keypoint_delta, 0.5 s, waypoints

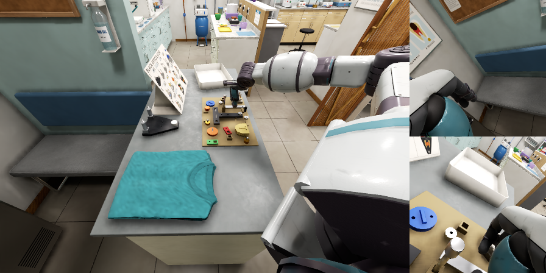R 170 524 799, 0 100 0, -2 0 100, 16, tips 24 32 133, 26 83 135, 8 54 92. L -561 99 206, 0 100 0, 73 1 -68, 119, tips 22 14 152, 30 -130 154, 6 -130 154. Base. Head -47 45. Camera 566, 0 71 70, 100 0 0

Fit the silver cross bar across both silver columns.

R498533501499500496499499505t500500500i500500500m499500500 L500500500 B500500500
